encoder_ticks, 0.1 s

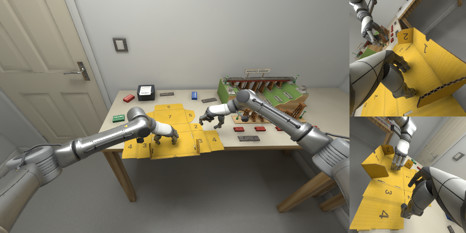R joints 47 49 -41 89 99 -60 -46, 682 -194 932, 5 19 -98, 22 95 20, 37, tips 13 14 128, 16 87 129, 7 47 80, -11 43 71. L joints 49 37 -59 101 66 -53 -24, 628 31 869, 16 -1 -99, -10 99 -3, 60, tips 12 -13 134, 25 -89 135, 6 -88 136, -11 -89 131. Torso joints 774. Base. Camera 138 -3 1481, 75 -2 -66, -2 -100 0
2578,2608,1582,3056,3172,1364,1521,37,13,14,128,16,87,129,7,47,80,-11,43,71,2601,2468,1381,3193,2799,1441,1776,60,12,-13,134,25,-89,135,6,-88,136,-11,-89,131,774,0,0,2048

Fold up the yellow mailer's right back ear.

2609,2568,1576,2970,3189,1322,1448,28,14,25,125,17,79,128,7,47,79,-11,43,70,2596,2464,1374,3185,2794,1442,1775,56,12,-16,135,27,-88,136,6,-88,136,-11,-89,131,773,0,0,2048
